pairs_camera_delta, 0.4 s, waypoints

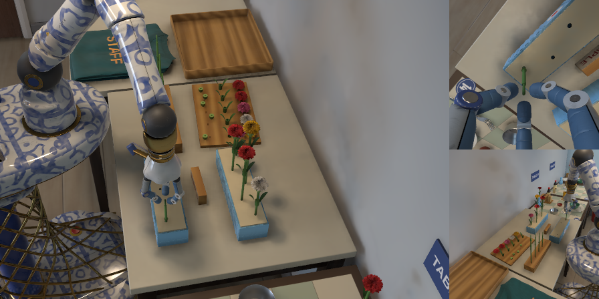R -147 115 1362, -3 70 71, 89 -31 34, 16, tips 0 -17 147, 14 8 147, -14 8 147. Base. Camera 1225, 4 -70 -72

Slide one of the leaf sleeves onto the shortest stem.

position x=+5 y=-47 z=+23 rotation rx=+0.4 ry=+0.8 rz=+1.4 grip=+10 thumb thumb_x=+0 thumb_y=-5 thumb_z=+0 index index_x=+4 index_y=+3 index_z=+0 middle middle_x=-4 middle_y=+2 middle_z=+0 | base forward=+0 left=+0 turn_left=+0.0
